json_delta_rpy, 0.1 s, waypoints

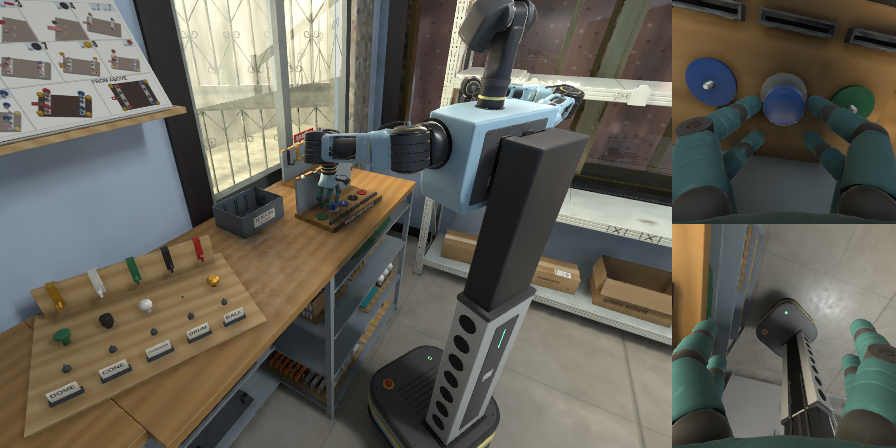R 347 -301 271, 0 0 -100, -68 -73 0, 112, tips 19 -66 131, 19 66 131, -19 66 131, -19 -66 131. L 562 159 55, 0 0 -100, -51 86 0, 38, tips 19 27 131, 19 -27 131, -19 -27 131, -19 26 131. Base. Camera -462 758 676, 73 -45 -52, -52 -85 0

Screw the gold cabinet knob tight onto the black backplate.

{"right": {"position": {"x": -0.1, "y": -0.5, "z": -0.1}, "rotation": {"roll": -0.1, "pitch": -0.3, "yaw": -0.3}, "index": {"index_x": 0.0, "index_y": -0.1, "index_z": 0.0}, "middle": {"middle_x": 0.0, "middle_y": -0.1, "middle_z": 0.0}, "ring": {"ring_x": 0.0, "ring_y": 0.1, "ring_z": 0.0}}, "left": {"position": {"x": 0.0, "y": 0.3, "z": -0.4}, "rotation": {"roll": 0.0, "pitch": 0.0, "yaw": 1.1}, "thumb": {"thumb_x": 0.0, "thumb_y": -0.1, "thumb_z": 0.0}, "index": {"index_x": 0.0, "index_y": -0.2, "index_z": 0.0}, "middle": {"middle_x": 0.0, "middle_y": 0.9, "middle_z": -0.1}, "ring": {"ring_x": 0.0, "ring_y": -0.1, "ring_z": 0.2}}, "base": {"forward": 0.1, "left": 0.2, "turn_left": 0.0}}
